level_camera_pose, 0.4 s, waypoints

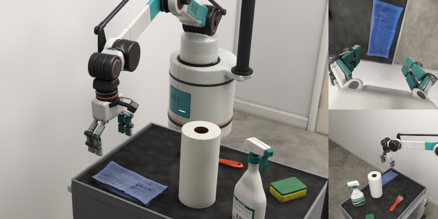R -138 822 1413, 4 100 5, -60 7 -80, 120. Camera 1927, 1 45 89, 100 -2 0
R465705603504600505440507420120

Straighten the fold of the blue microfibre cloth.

R465704604504600506440507421120
